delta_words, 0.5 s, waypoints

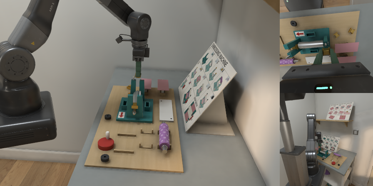R 7 441 1117, 0 100 0, 6 0 100, 24. Base. Camera 600, 1 44 90, 100 -3 0

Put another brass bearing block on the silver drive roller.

R down 24 near 2 tipright 1 close 24 B500500500
